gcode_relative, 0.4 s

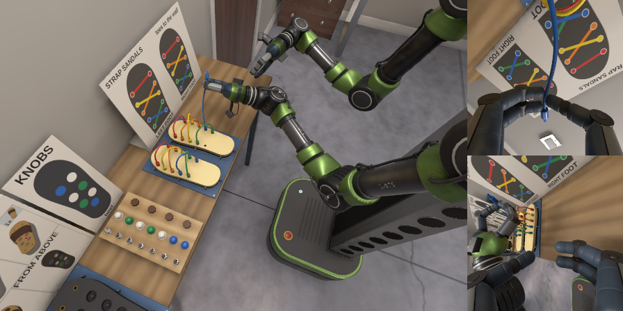R 536 -173 954, 45 69 -56, 10 -67 -74, 27, tips 0 -22 129, 12 22 131, -12 22 130. L 658 -30 995, 99 -10 -14, 16 72 67, 1, tips 0 9 131, 12 -10 131, -12 -10 131. Base. Camera 359 503 1586, 16 -46 -87, -93 -37 3

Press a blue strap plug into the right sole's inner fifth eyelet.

T1 G91 G1 X0.0 Y0.0 Z0.0 A0.0 B0.0 C0.0 S27.3
T2 G91 G1 X-9.8 Y28.1 Z13.9 A-25.6 B-12.0 C9.3 S0.0
T2 M100 (thumb) 0.0 -0.9 -0.6
T2 M100 (index) 0.0 1.4 -0.5
T2 M100 (middle) 0.0 1.0 -0.7
